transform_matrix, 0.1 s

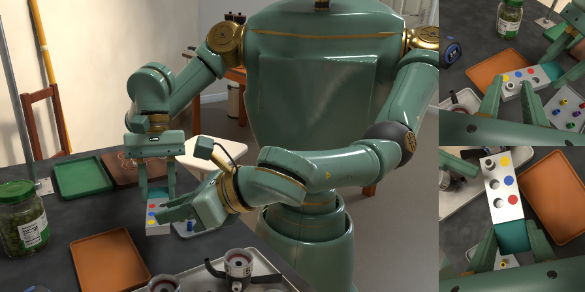R 543 -228 122, 32 18 -93, 48 -88 0, 40. L 619 -164 145, -3 -87 -49, -100 3 1, 26. Camera 1059 94 473, -86 -33 -39, -35 94 0
right matrix: 0.814 0.482 0.324 0.543 0.447 -0.876 0.179 -0.228 0.370 -0.001 -0.929 0.122; gripper: 0.040
left matrix: -0.003 -1.000 -0.031 0.619 -0.486 0.029 -0.874 -0.164 0.874 0.012 -0.485 0.145; gripper: 0.026

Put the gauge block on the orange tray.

right matrix: 0.807 0.490 0.329 0.550 0.453 -0.872 0.185 -0.239 0.378 0.000 -0.926 0.119; gripper: 0.030
left matrix: -0.004 -0.999 -0.033 0.619 -0.484 0.031 -0.874 -0.133 0.875 0.012 -0.484 0.163
